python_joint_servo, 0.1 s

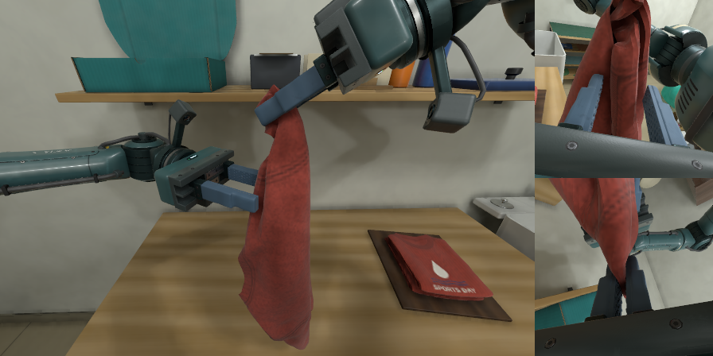R joints 111 42 -62 112 -62 64 -163, 355 -3 1302, 19 80 -56, -94 32 14, 6. L joints 110 47 -106 109 14 57 -95, 344 12 1205, -43 -90 -4, -90 43 0, 42. Torso joints 388. Base. Head 0 28. Camera 121 0 1344, 88 0 -47, 0 -100 0
right.servo_j([1.945, 0.729, -1.089, 1.961, -1.082, 1.121, -2.841])
right.gripper.move(0.006)
left.servo_j([1.928, 0.828, -1.858, 1.894, 0.239, 0.998, -1.658])
left.gripper.move(0.042)
torso.move(0.388)
base.move(0.000, 0.000, 0.000)
head.move(0.002, 0.490)

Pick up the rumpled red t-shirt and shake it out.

right.servo_j([1.945, 0.729, -1.088, 1.960, -1.081, 1.122, -2.841])
right.gripper.move(0.007)
left.servo_j([1.924, 0.818, -1.852, 1.900, 0.241, 0.981, -1.659])
